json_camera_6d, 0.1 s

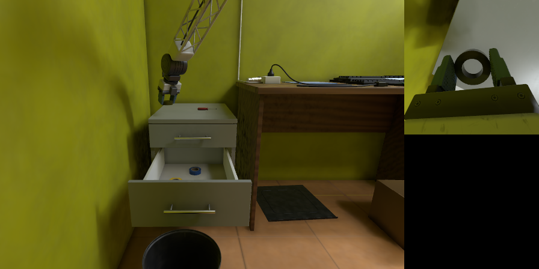R -178 -172 1121, -27 77 58, 80 -16 59, 54. Camera 498, 0 -96 -27
{"arm": {"position": [-0.178, -0.172, 1.121], "rotation": [-0.541, -0.617, 0.571, 0.796, -0.156, 0.585], "gripper": 0.054}}

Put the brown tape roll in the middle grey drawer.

{"arm": {"position": [-0.173, -0.170, 1.114], "rotation": [-0.541, -0.619, 0.570, 0.796, -0.156, 0.585], "gripper": 0.044}}
